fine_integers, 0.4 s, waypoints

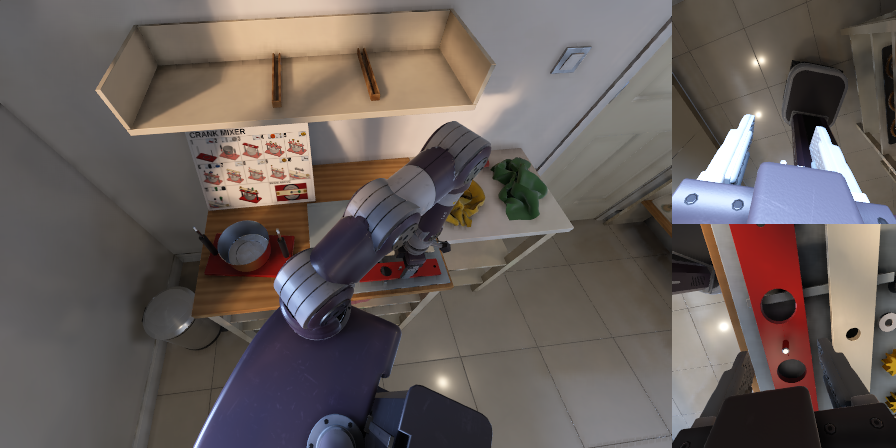R -86 -480 72, 6 6 -100, 50 -86 -2, 68. L 259 249 293, 0 0 -100, 0 -100 0, 60. Base. Head -67 58. Camera -34 -65 895, 21 -48 -85, -92 -40 0
-8553,-48010,7227,-29905,-8070,-1062,6838,25905,24857,29327,-31414,3,5,6000,0,0,0,-11608,10130

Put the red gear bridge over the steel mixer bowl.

-8467,-48013,3029,-30136,-8132,-1037,6838,25906,24860,29324,-31423,2,32,6000,16,-1,1,-11589,10123
